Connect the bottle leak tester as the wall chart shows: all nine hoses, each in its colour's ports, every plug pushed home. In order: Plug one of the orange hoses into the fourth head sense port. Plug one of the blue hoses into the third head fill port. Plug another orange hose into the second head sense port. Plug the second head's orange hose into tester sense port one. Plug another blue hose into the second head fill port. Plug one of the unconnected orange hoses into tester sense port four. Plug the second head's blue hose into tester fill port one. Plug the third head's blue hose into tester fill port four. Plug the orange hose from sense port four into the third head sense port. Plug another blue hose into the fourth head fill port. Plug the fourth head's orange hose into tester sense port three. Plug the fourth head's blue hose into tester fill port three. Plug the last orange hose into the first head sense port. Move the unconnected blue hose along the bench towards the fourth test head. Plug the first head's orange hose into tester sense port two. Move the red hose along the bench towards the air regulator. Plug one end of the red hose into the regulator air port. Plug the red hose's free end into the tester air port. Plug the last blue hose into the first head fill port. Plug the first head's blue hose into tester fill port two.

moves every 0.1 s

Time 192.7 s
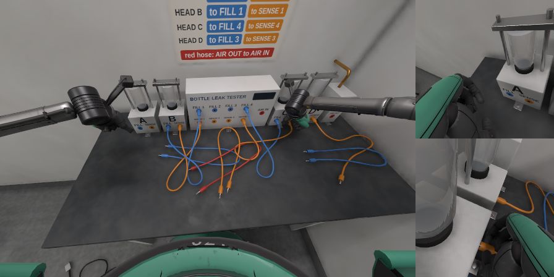C550 R595622368487594531599510509000t513536604i519558608m507545562r490543556l478542551e609536282 L430595338515597521581500442014t517473607i517433608m506456574r490460566l479461559e379539256 E500547

R498500506
R497500507
R497500507
R497500508
hold
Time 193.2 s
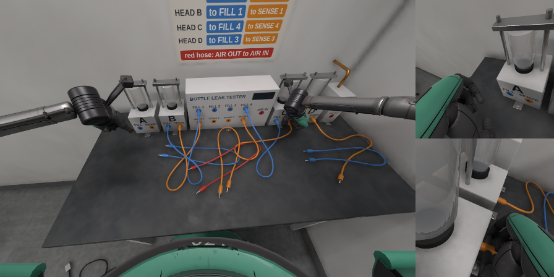C550 R595623369488594531599510509000t512537604i518558608m507545562r490543556l478542551e608536284 L429595338515596521581500442014t517473607i517433608m506456574r490460566l479461559e379539257 E500547

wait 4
R498499507t508521488
R498498508
R498498509
R498498510
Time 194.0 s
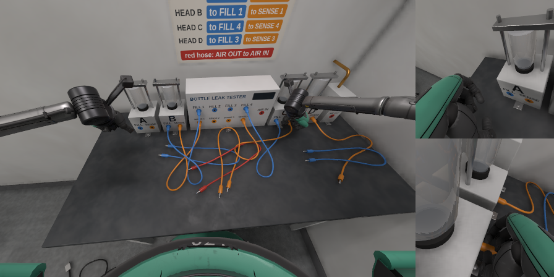C550 R595622369488594531599510509000t512537604i518558608m507545562r490543556l478542551e608536284 L430595338515596521581500442014t517473607i517433608m506456574r490460566l479461559e379539257 E500547

hold
R497498511
hold
hold
hold
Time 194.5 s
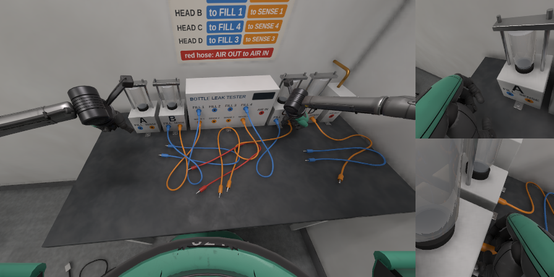C550 R595622370488594531599510509000t512537604i518558608m507545562r490543556l478542551e608537284 L429595338515596521581500442014t517473607i517433608m506456574r490460566l479461559e379539257 E500547

R498499505500503500500
R498499500500507500500
R499499500500506500500
R499499501
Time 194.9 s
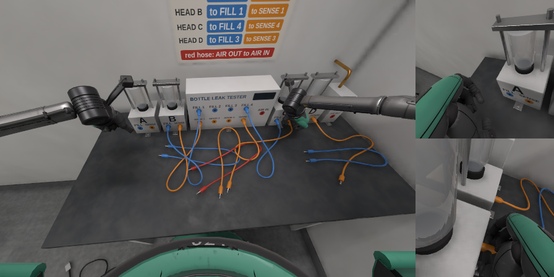C550 R595622368490594532599510501000t513537604i519557608m507545562r490543556l478542551e608536283 L429595338515597521581500442014t517473607i517433608m506456574r490460566l479461559e379539256 E500547

R498499503
R498499505
R498499506
R498499507
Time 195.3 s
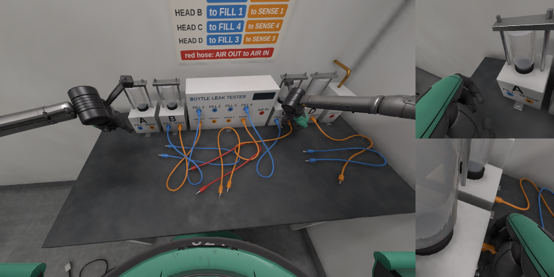C550 R595622369490594532600510501000t512537604i519557608m507545562r490543556l478542551e607537285 L430595338515597521581500442014t517473607i517433608m506456574r490460566l479461559e379539257 E500547

R498499508
hold
R498498507
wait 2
R497499507
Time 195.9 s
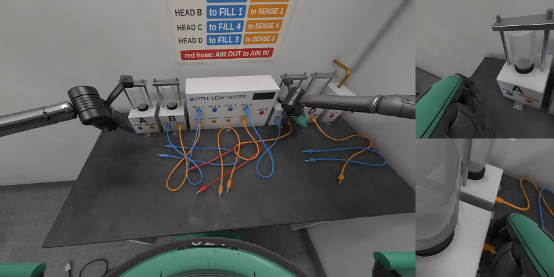C550 R595622369490594532600510501000t512537604i519558608m507545562r490543556l478542551e607537285 L430595338515597521581500442014t517473607i517433608m506456574r490460566l479461559e379539257 E500547

R496499507
R495498508
R495498509
R495498510
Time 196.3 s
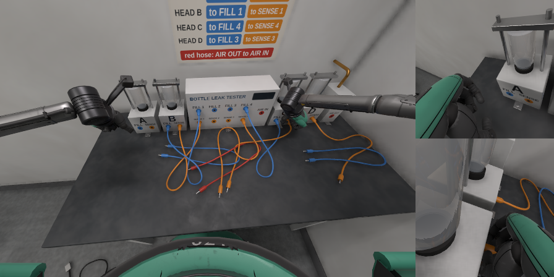C550 R595622370491594532600510500000t512537604i518558608m507545562r490543556l478542551e606537285 L429595338515597521581500442014t517473607i517433608m506456574r490460566l479461559e379539257 E500547

hold
R495499507
hold
R495499507
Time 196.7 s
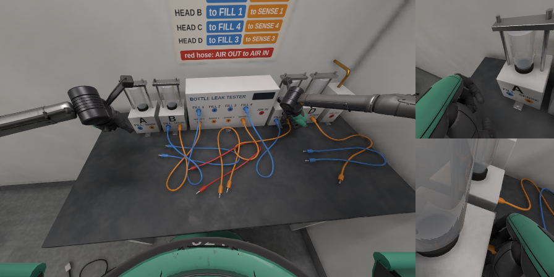C550 R595622371491594532600510500000t512537604i518558608m507545562r490543556l478542551e605537286 L429595338515597521581500442014t517473607i517433608m506456574r490460566l479461559e379539257 E500547

R494498507
R495498507
R496497507
R496498507
hold
R496499507
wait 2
R497499503
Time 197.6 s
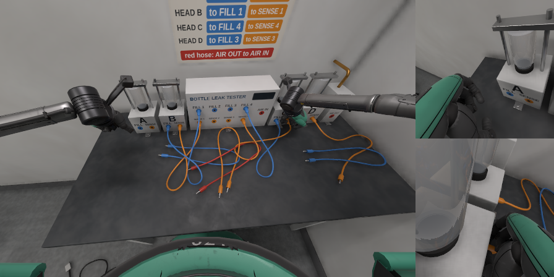C550 R595622371491594532600510500000t512537604i518558608m507545562r490543556l478542551e606537286 L429595338515596521581500442014t517473607i517433608m506456574r490460566l479461559e379539257 E500547

R499500499
R500500497
R501500495
R501500495
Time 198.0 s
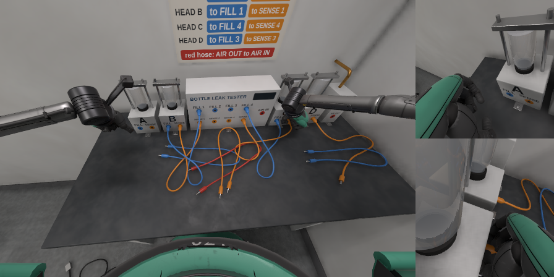C550 R595622369490594533599510501000t514536604i519558608m507545562r490543556l478542551e607537283 L430596338515597521581500442014t517473607i517433608m506456574r490460566l479461559e379539256 E500547

hold
hold
R500500498t502512494i502488493 L512499498
Rt499500500i500499500 L524499498
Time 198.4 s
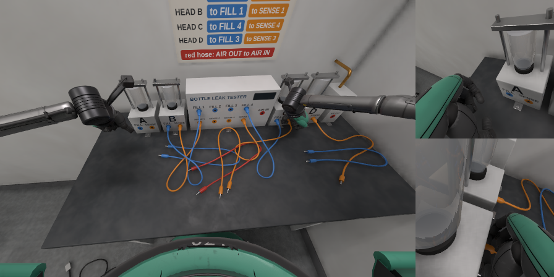C550 R595622369490594532599510501001t514536605i519558608m507545562r490543556l478542551e608537283 L431596338515597521581500442014t517473607i517433608m506456574r490460566l479461559e380539257 E500547

R501500498t500499500i500501500 L532499499
Rt500498499 L535499499500499501500e515500530
Rt500498500i500501499 L535500499e517501530
Rt500498500i500502499 L532499499e517503526
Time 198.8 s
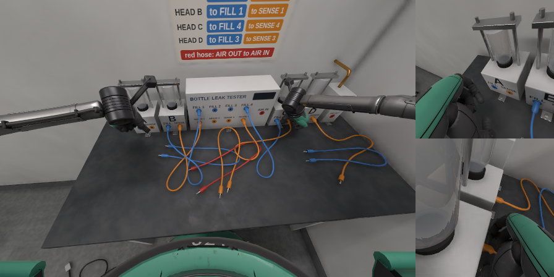C550 R595622369490594532599510501004t514533605i518560609m507545562r490543556l478542551e607537284 L446595338514597522582501443014t517473607i517433608m506456574r490460566l479461559e386540269 E500547

Rt500492502i499508499m500499504r500498503l500498503 L526500499e514503520
R500499498t502490502m500499506r500499503l500499503 L521499499
R500493493t502494501i499504500m500500506r500498506l501498505 L512499500
R500487485500499501500t503497500m500500506r500499504l500499503 L504500500
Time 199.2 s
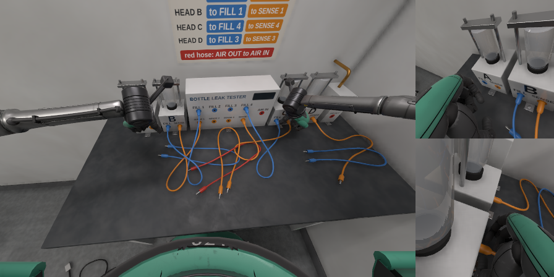C550 R595621367490594532599510501016t516525607i517567608m507544568r490541560l478540554e608536282 L454595338514597521582501443014t517473607i517433608m506456574r490460566l479461559e391541276 E500547

R502483476500492499500m500499505r500500503l500500503
R503481469500484498500t501502500m500499504r500500502l500500502
R504480464500476497500r500500502
R504479463500470497500r500500502l501500501
